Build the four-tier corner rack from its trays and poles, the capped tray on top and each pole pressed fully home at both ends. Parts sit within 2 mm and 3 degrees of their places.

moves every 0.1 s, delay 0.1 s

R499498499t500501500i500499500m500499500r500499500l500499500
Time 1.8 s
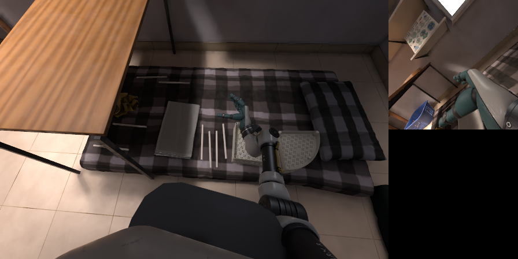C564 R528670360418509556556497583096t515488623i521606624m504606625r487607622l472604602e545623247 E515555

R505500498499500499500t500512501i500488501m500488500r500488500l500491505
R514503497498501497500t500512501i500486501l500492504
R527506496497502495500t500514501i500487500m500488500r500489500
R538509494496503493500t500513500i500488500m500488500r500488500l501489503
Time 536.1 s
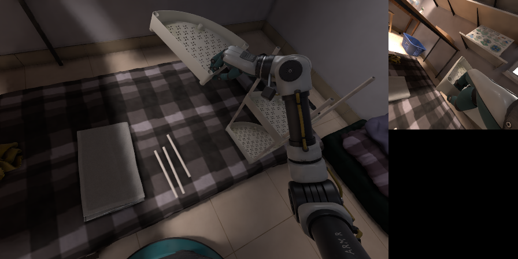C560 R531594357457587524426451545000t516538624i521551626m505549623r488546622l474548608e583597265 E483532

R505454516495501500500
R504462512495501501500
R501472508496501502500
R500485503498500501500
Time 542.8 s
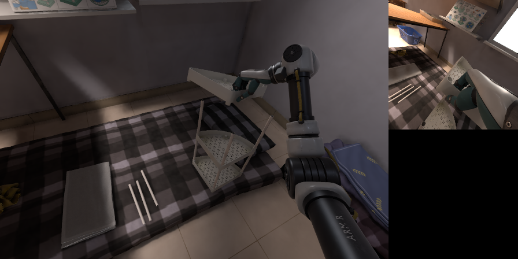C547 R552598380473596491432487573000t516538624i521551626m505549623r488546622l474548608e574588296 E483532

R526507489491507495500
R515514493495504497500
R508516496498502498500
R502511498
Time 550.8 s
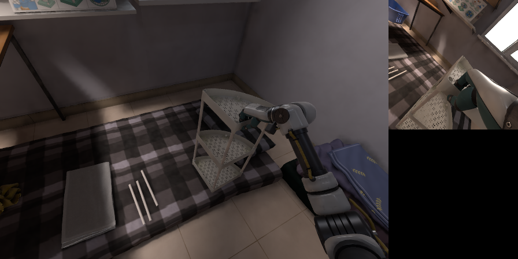C547 R559626373485597518437477574000t516539624i521551626m505550623r488547622l474548608e590605271 E483532

R498495498502500498500
R498493498502500498500
R498492498503500498500
R498492498503500498500
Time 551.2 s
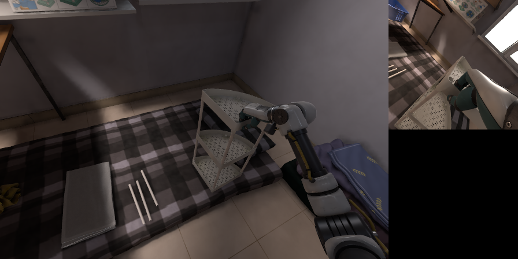C547 R558625372488597519437477574000t516538624i521551626m505550623r488547622l474548608e590606270 E483532

R499492498503500498500
R498491498503500498500
R499490498503500499500
R499488498503500499500
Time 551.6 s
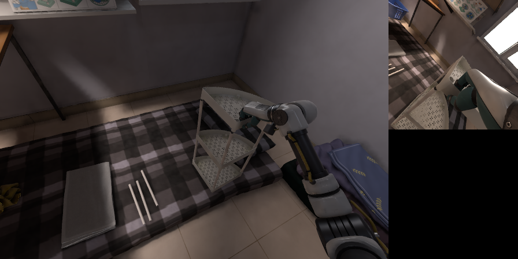C547 R558622372490597522436477573000t517538624i521551626m505549623r488547622l474548608e591605269 E483532

R499486498
R499486498502500499500
R499489499
hold
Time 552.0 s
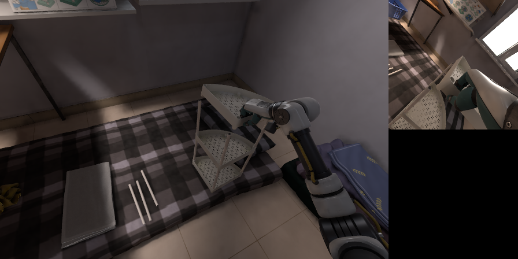C547 R558618372491597524436475573000t517538624i521551626m505550623r488547622l474548608e592604269 E483532

hold
hold
R499498498502500499500
R499499498502500498500
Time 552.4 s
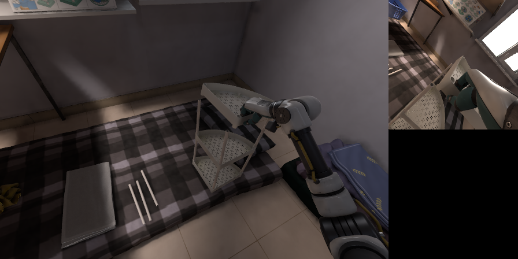C547 R558618372491597524436475573000t517538624i521551626m505549623r488547622l474548608e592604269 E483532

R499500498502500498500
R499500498502500498500
R498501498503500497500
R498501498
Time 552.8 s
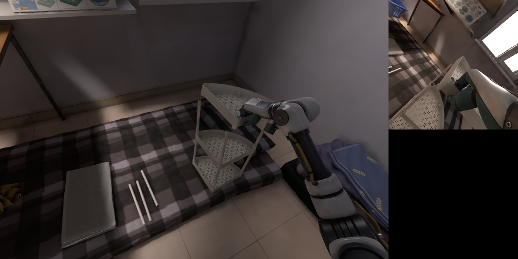C547 R558619371493596526436476572000t517538624i521551626m505549623r488547622l474548608e592606268 E483532

R498501498502500498500
R498500498502500498500
R498500498503500497500
R499500498
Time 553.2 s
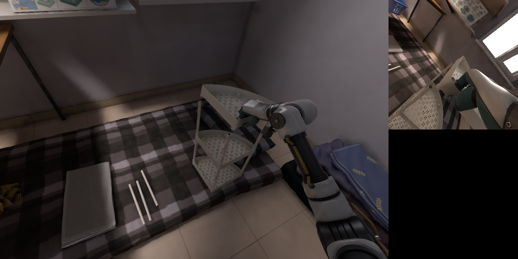C547 R557620371496596528435476572000t517538624i521551626m505549623r488547622l474548608e591607268 E483532

R499501498502500498500
R499501499502500498500
R498501499502500498500
R498500498502500498500
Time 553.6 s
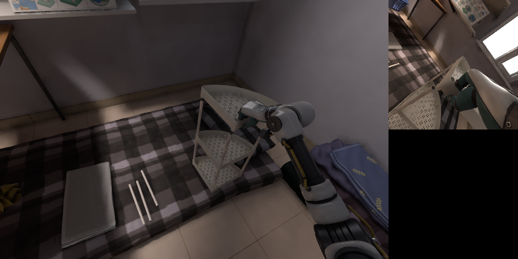C547 R557621371499595530434476571000t517538624i521551626m505549623r488547622l474548608e590608267 E483532

R498495498502500498500
R499490498502500499500
R499487499
R499488498502500500500
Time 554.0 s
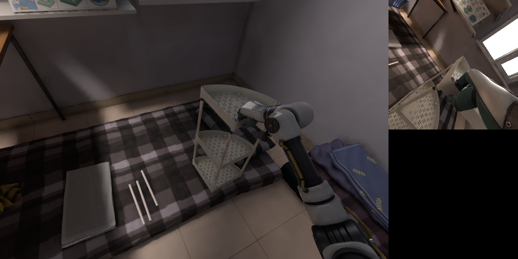C547 R557620371501595532434476571000t517538624i521551626m505549623r488547622l474548608e590608267 E483532

R499491499
hold
R500497499
hold
